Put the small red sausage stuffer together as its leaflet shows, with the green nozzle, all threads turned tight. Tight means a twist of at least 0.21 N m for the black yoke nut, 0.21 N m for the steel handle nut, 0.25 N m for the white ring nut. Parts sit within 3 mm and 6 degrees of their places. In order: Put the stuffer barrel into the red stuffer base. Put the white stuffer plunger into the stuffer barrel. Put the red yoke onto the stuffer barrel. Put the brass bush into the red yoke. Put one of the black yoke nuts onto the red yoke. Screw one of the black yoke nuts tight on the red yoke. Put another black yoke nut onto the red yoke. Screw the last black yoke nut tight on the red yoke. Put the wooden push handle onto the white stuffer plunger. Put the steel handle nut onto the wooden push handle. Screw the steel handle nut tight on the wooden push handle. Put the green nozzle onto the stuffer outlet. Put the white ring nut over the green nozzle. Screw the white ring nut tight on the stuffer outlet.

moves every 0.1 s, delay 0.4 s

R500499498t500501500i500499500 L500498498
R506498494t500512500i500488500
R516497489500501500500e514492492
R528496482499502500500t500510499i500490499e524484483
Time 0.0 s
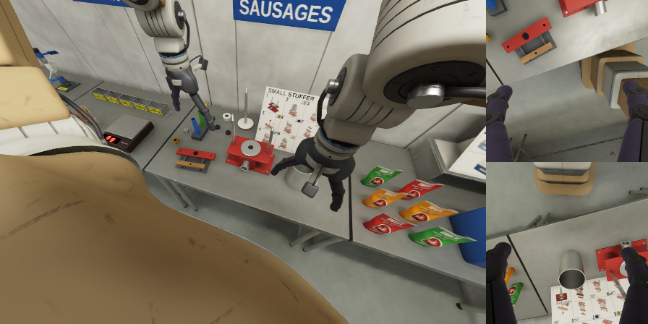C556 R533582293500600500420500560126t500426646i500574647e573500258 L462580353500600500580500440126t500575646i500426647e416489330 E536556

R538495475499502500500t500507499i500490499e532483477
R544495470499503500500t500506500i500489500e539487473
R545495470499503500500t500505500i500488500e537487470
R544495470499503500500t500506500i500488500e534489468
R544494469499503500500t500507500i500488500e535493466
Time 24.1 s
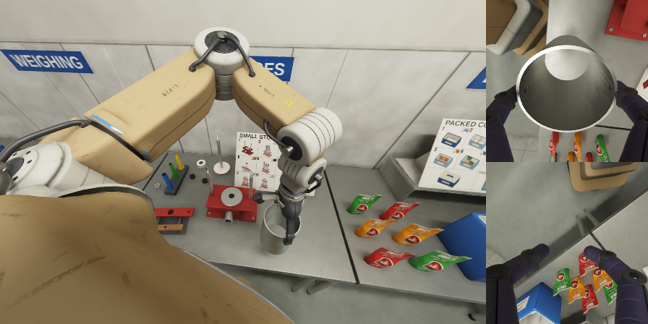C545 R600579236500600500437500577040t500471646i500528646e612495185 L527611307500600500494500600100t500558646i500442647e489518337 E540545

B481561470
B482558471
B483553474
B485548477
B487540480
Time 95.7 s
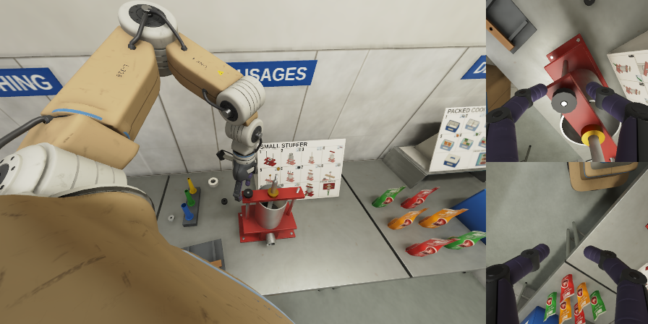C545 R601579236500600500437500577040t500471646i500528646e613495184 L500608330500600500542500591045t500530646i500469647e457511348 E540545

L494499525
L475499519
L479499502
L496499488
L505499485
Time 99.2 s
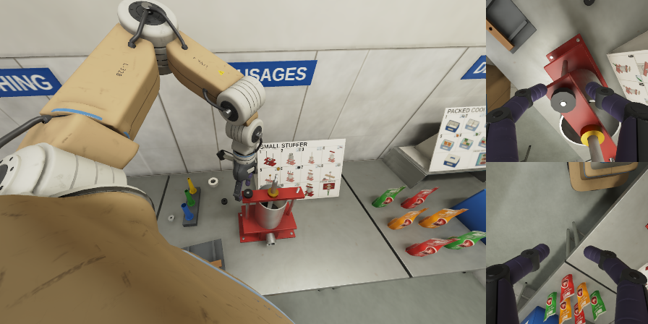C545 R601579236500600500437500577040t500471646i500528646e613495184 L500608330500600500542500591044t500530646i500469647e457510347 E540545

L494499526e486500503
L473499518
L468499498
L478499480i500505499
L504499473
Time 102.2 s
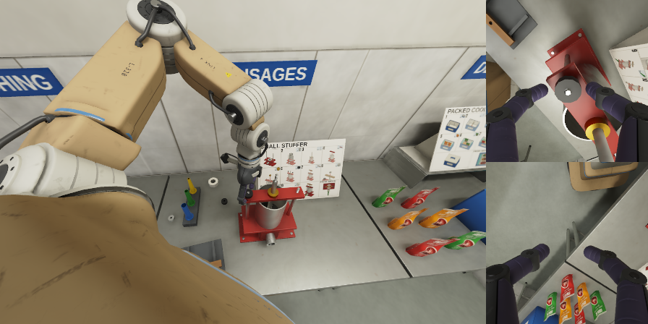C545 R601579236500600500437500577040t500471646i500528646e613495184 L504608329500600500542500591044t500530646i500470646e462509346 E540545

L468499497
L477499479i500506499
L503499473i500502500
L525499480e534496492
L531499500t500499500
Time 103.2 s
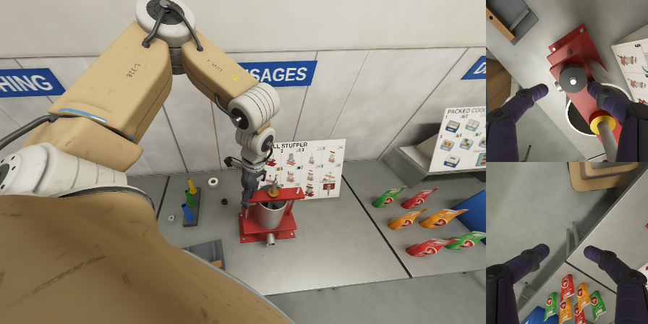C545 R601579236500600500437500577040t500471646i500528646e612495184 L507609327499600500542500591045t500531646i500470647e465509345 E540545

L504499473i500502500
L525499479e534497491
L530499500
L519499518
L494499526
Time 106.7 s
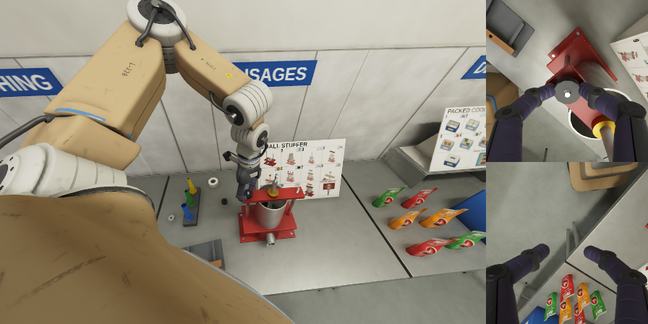C545 R601579236500600500437500577040t500471646i500528646e613495184 L503609329500600500555500583023t500520645i500481646e462509346 E540545

hold
L499498499501510500500
L499498499500521500500
L498498499500527500500
L498498499500527500500
L498498499500527500500e501496498
L498498499500527500500
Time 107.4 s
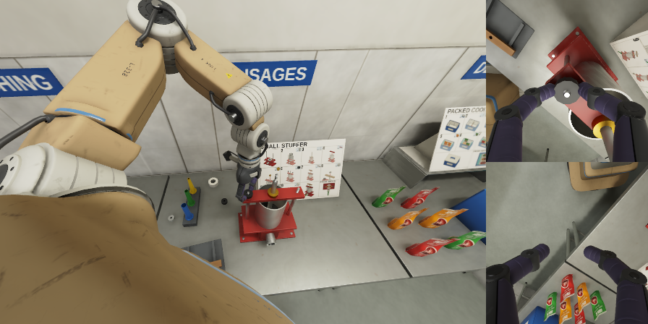C545 R601579236500600500437500577040t500471646i500528646e613495184 L503609329500600500559500580023t500520645i500480646e462509346 E540545

L498498499500527500500
L498498499500527500500e499506503
L498498499500526500500
L498498499500527500500
L498498499500527500500
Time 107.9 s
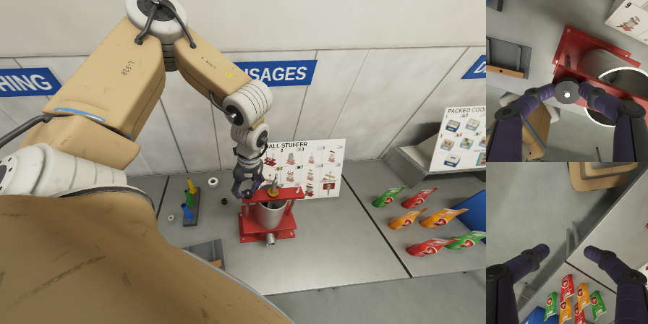C545 R601579236500600500437500577040t500471646i500528646e612495184 L503609329500600500590500544023t500520645i500481646e462507345 E540545

L498498499500527500500
L498498499500520500500
L498499499500495500500
hold
hold
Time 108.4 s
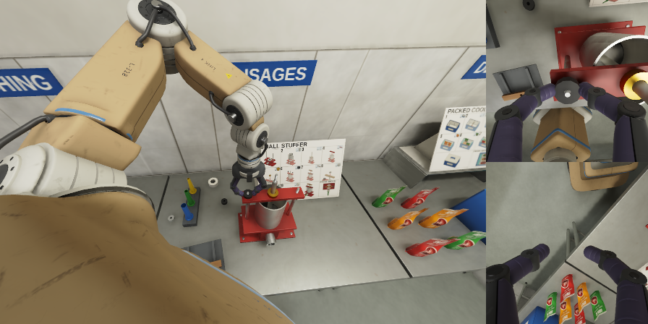C545 R600579236500600500437500577040t500471646i500528646e612495184 L503609329500600501600500499023t500520645i500481646e461509346 E540545

hold
hold
Lt500482493i500526489
Lt500495499i500508498
Lt500501500i500499500
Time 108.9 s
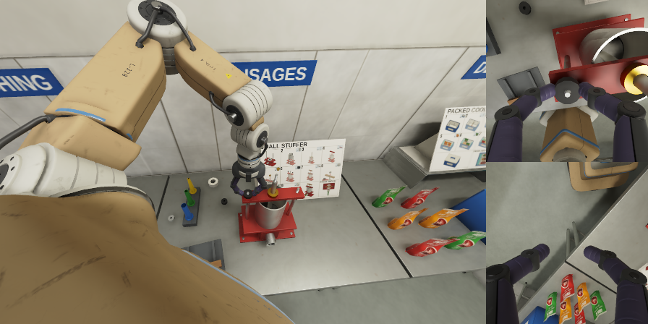C545 R601579236500600500437500577040t500471646i500528646e612495184 L503609329500600501600500495023t500520645i500481646e461509346 E540545

Lt500503500i500497500
L499499499t500504500i500494500
Lt500509500i500490500
Lt500508500i500492500
Lt500504500
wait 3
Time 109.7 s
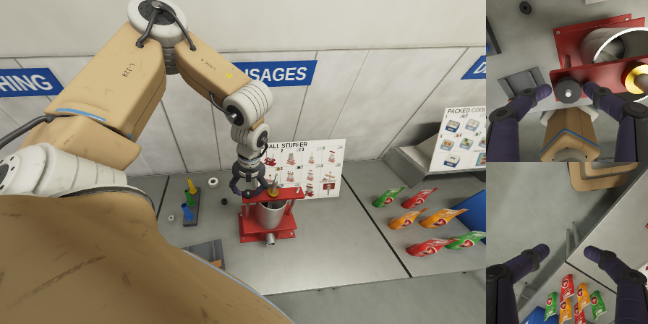C545 R601579236500600500437500577040t500471646i500528646e613495184 L503609329500600500600500495040t500529646i500472647e462509346 E540545

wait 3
L499495500
L499485500
L497475500500497500500
L490472503500485499500
L485477507499473499500
L482493513499464499500e477500502
L482511517499462500500e484510505
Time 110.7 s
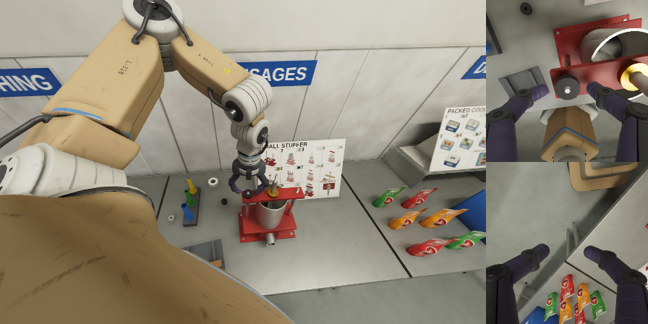C545 R601579236500600500437500577040t500471646i500528646e612495184 L504605329500600501600500495045t500531646i500470646e461508346 E540545

L483525520499461501500e488519509
L484531521499461501500e489530512
L484535521500460501500e490535512
L483537520500461501500
L483538520500462501500e491534507
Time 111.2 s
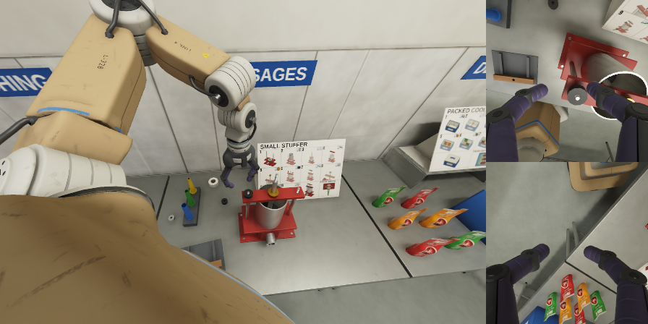C545 R601579236500600500437500577040t500471646i500528646e613495184 L497602336501600500589499546045t500531646i500469646e450505347 E540545

L484538519501462501500e490535506
L484539519501461501500e492533504
L483540519501461500500e492528502
L483541519501461500500e491532501
L484540518501462500500e491532499
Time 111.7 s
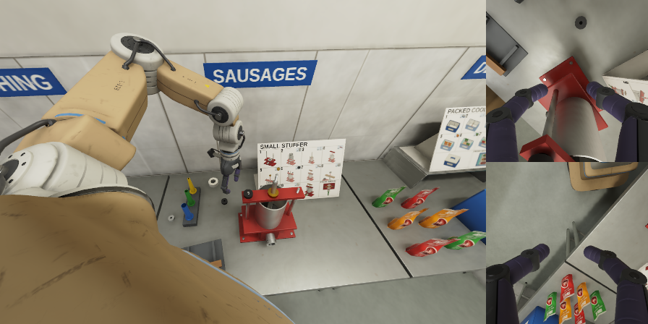C545 R601579236500600500437500577040t500471646i500528646e613495184 L489621347499600498539502592045t500531646i500469646e444522352 E540545

L484542517501461500500
L485540515502462500500
L488539511502466500500
L491535508502470499500
L495527505502478499500
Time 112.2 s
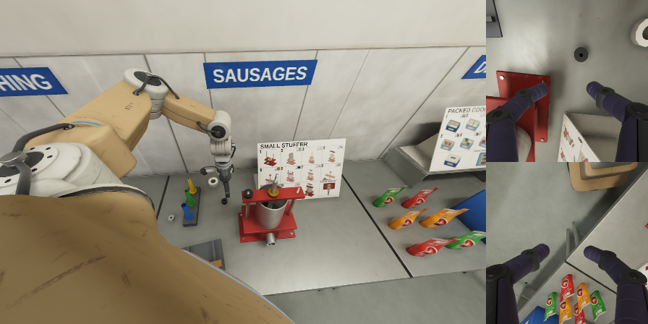C545 R601579236500600500437500577040t500471646i500528646e613495184 L481642357499600498470502596046t500531646i500469646e439538353 E540545

L497519502501484499500
L499509500501492500500
hold
hold
hold
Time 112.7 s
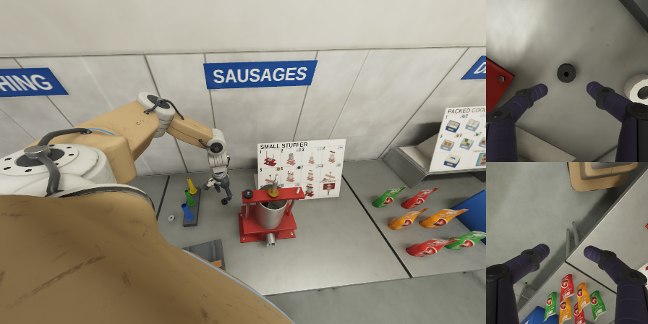C545 R601579236500600500437500577040t500471646i500528646e613495184 L476661362499600499427500568045t500531646i500469646e439551351 E540545

hold
hold
L501498499
hold
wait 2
L499516498500511499500
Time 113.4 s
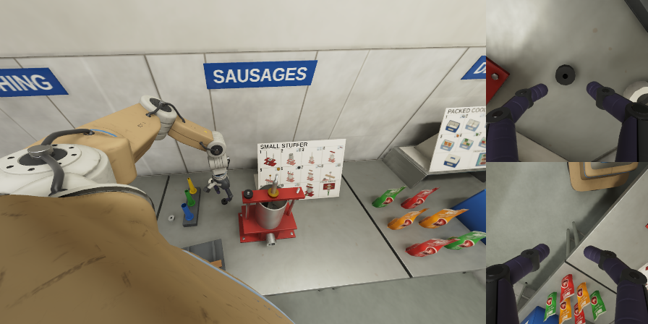C545 R601579236500600500437500577040t500471646i500528646e613495184 L476662362500600500424500565045t500531646i500469646e440553351 E540545

L500532497500520499500
L499532497500517500500
L500521498
L499509499
hold
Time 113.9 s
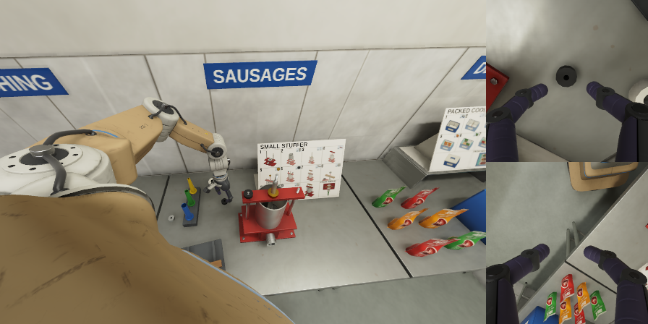C545 R601579236500600500437500577040t500471646i500528646e613495184 L476667362500600500430500571045t500531646i500469646e441554351 E540545

hold
hold
Lt500494500i500506500
Lt500488500i500512500
Lt500491500i500508500
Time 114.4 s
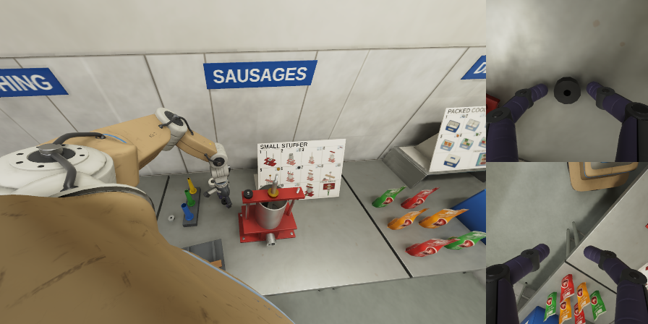C545 R601579236500600500437500577040t500471646i500528646e613495184 L476675362500600500438500579045t500531646i500469646e445561349 E540545

Lt500496499i500506499
Lt500492497i500512496
L500499500t500487495i500519493
hold
Lt500487496i500519494
L499498499
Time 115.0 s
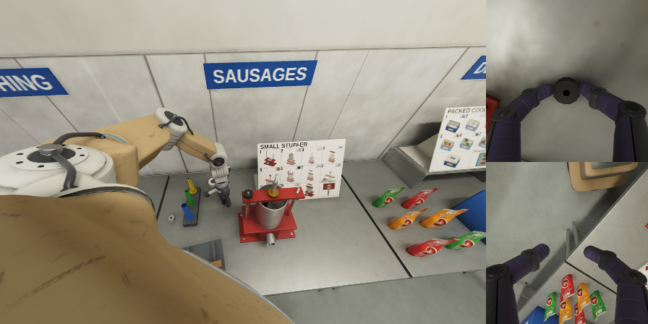C545 R601579236500600500437500577040t500471646i500528646e613495184 L476675362500600500438500578029t500522646i500477647e445561349 E540545

Lt500488496
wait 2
L500487499
L501474498500499500500
L505461498500494500500e493475507
L511454497499489500500
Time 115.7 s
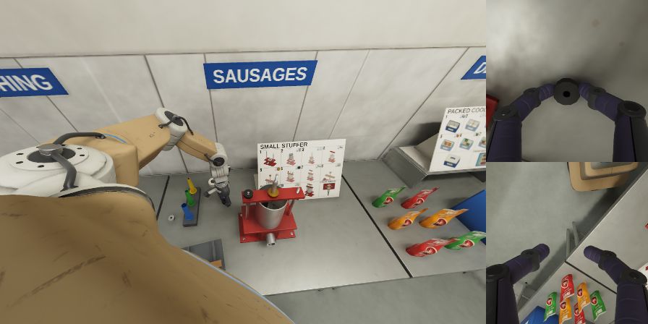C545 R601579236500600500437500577040t500471646i500528646e613495184 L476675362500600500438500578025t500521646i500479646e445561349 E540545

L519450495499485501500
L525453493499484501500
L529454492499483501500
L531455491499484500500
L532457490499485500500
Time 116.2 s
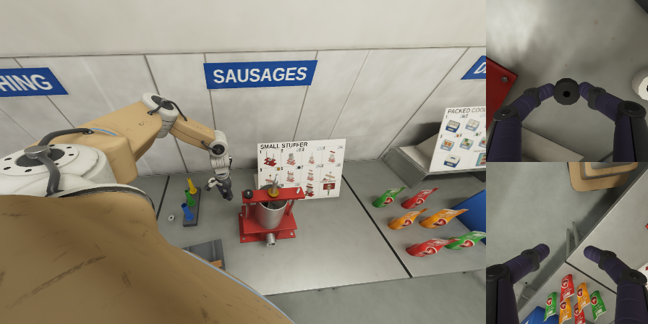C545 R601579236500600500437500577040t500471646i500528646e613495184 L479659361500600500430500572025t500521646i500479646e441551351 E540545

L533457490499485500500
L534457490499485501500e531474500
L535458489499485501500e536466497
L535459488500485500500e536464494
L535460487500486500500e532467492
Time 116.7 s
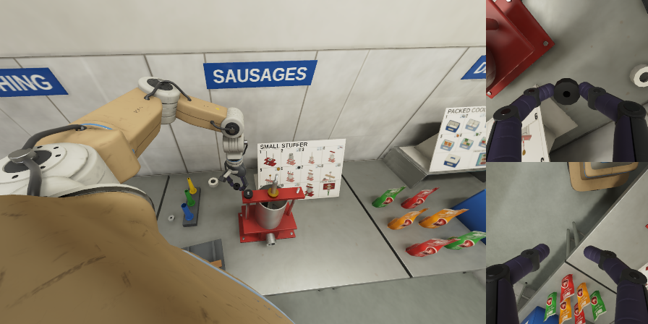C545 R601579236500600500437500577040t500471646i500528646e613495184 L494636357501600499413501550025t500521646i500479646e446542353 E540545

L535460486500486500500e534471489
L535462486500485500500e534472486
L536463485500484500500e535474483
L537464483500484499500e534474480
L537467481500484499500e534477478
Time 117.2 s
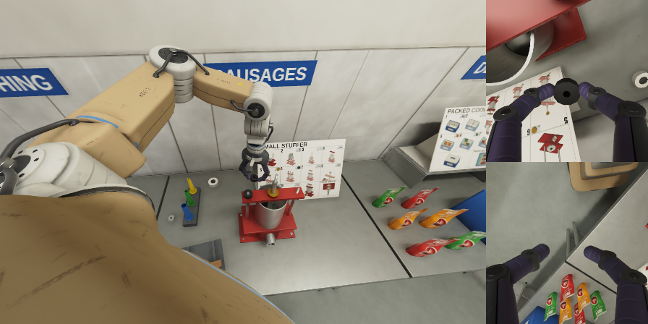C545 R601579236500600500437500577040t500471646i500528646e612495184 L512616352501600499403501526025t500521646i500479646e461526351 E540545

L537468479500483500500e535478474
L534474478500483500500e533485474
L530481477500483500500e530490475
L523491480500484500500e525495479
L517498484500485500500e520501485
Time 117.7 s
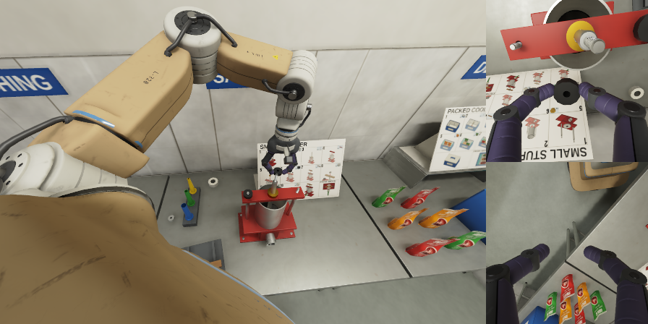C545 R601579236500600500437500577040t500471646i500528646e612495184 L531598343501600499400501497025t500521646i500479646e477512342 E540545

L510503490500489500500e514505491
L505504493500492499500
hold
hold
L498499500
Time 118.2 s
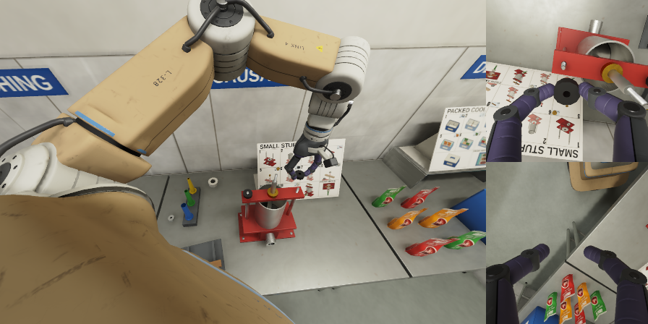C545 R600579236500600500437500577040t500471646i500528646e612495184 L545592334500600500405500469025t500521646i500479646e490507331 E540545

hold
hold
hold
L497499500
L496499500
hold
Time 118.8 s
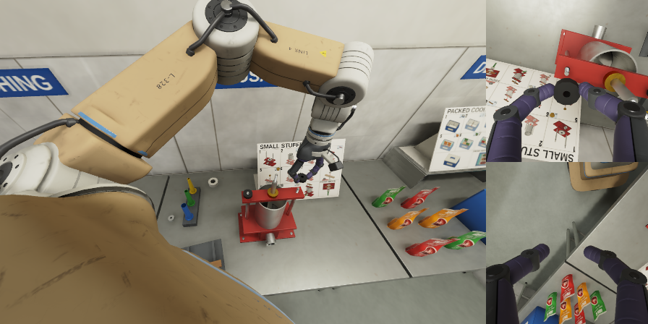C545 R601579236500600500437500577040t500471646i500528646e612495184 L546594332501600500406501465025t500521646i500479646e492509330 E540545

hold
hold
L499513498501500500500
L500525497502500500500
L499525497
L498515499
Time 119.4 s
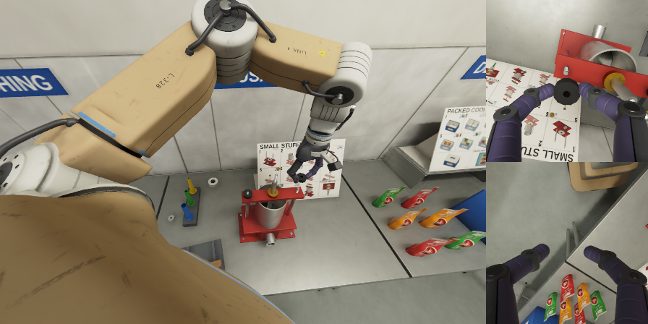C545 R601579236500600500437500577040t500471646i500528646e612495184 L545594333501600500406501465025t500521646i500479646e492509330 E540545

L498507500
L498502499
L498499499
hold
hold
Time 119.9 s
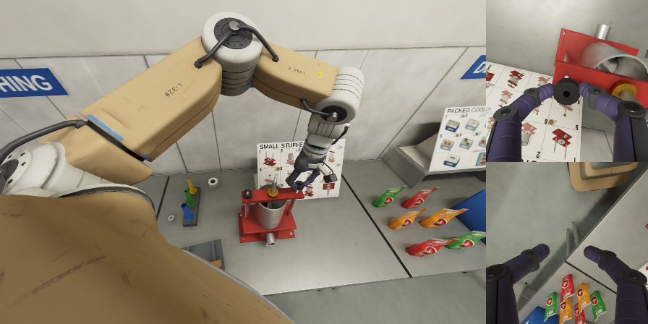C545 R600579236500600500437500577040t500471646i500528646e612495184 L546603332501600501406501465025t500521646i500479646e493514331 E540545

L498500500
L498502500
L498504500
L498504500
L498504499
L498504500
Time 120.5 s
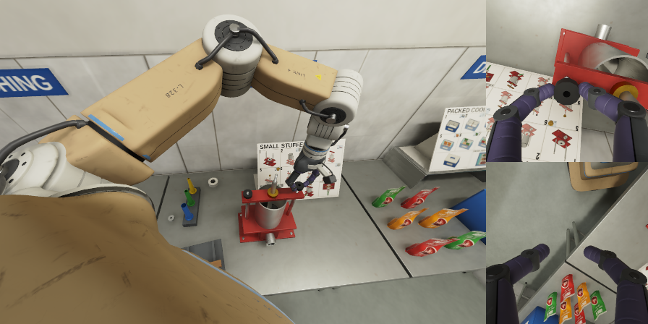C545 R600579236500600500437500577040t500471646i500528646e612495184 L546604332501600501406501465025t500521646i500479646e493515332 E540545

L498504500
L498504500
L498504499i500519492
L498504499
hold
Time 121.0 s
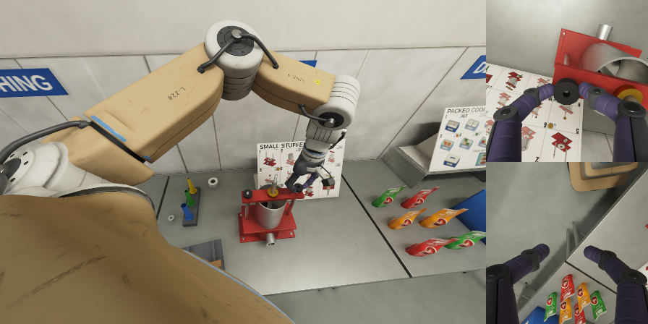C545 R600579236500600500437500577040t500471646i500528646e612495184 L546606332501600501406501465025t500521646i500479646e494516332 E540545

L498499500
hold
L498499500
hold
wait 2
L497499500500521500500
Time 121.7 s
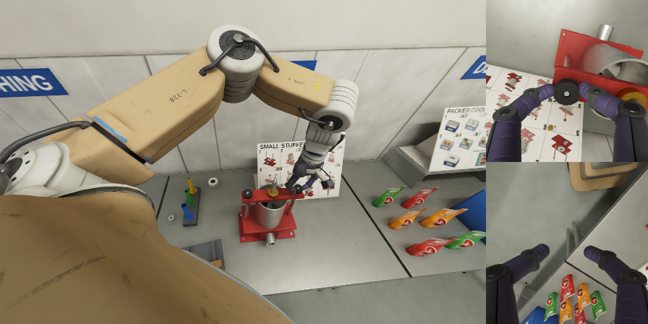C545 R600579236500600500437500577040t500471646i500528646e612495184 L546608332501600501406501465025t500521645i500479646e494517332 E540545

L497499500501543500500
L497499500501554500500
L497499500501557501500e502489493
L497499500500556501500
L497499500500555501500
L497499500500556501500e502497497
L498499501501555501500e502501499
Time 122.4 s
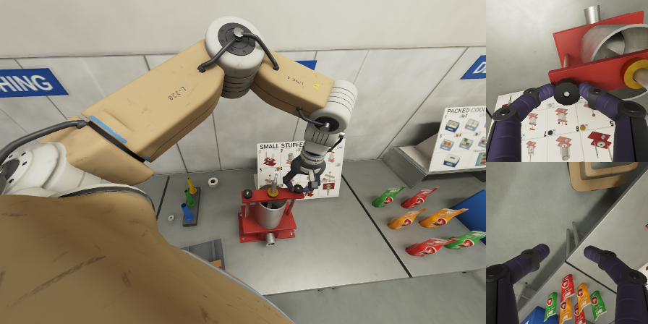C545 R600579236500600500437500577040t500471646i500528646e612495184 L546608332501600502402501522025t500521645i500479646e494515332 E540545

L498499501501556501500e501504501
L498499500501556500500e501503501
L498499500500556501500
L498499500500552501500e502502499
L499499500500535500500
